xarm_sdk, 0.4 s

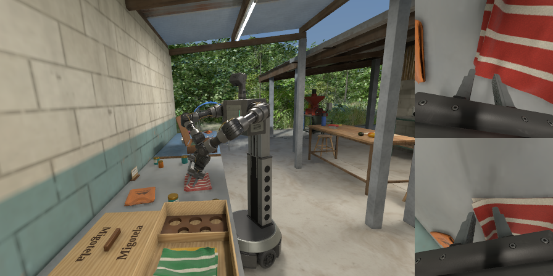R 494 -97 48, 47 -2 -88, -84 31 -45, 33. L 588 156 48, 37 -28 -88, -84 30 -45, 33. Base. Camera 978 1342 602, -40 -90 -19, -91 42 -5
right.set_servo_cartesian([494.1, -96.7, 48.2, -152.9, 7.1, -106.5])
right.set_gripper_position(258)
left.set_servo_cartesian([587.6, 156.1, 48.3, -152.9, -7.1, -113.5])
left.set_gripper_position(257)
base.move(0.0, 0.0, 0.0)

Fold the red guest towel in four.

right.set_servo_cartesian([483.2, -96.8, 79.4, -155.1, 6.7, -106.9])
right.set_gripper_position(281)
left.set_servo_cartesian([578.3, 159.6, 79.6, -155.1, -7.1, -113.6])
left.set_gripper_position(272)
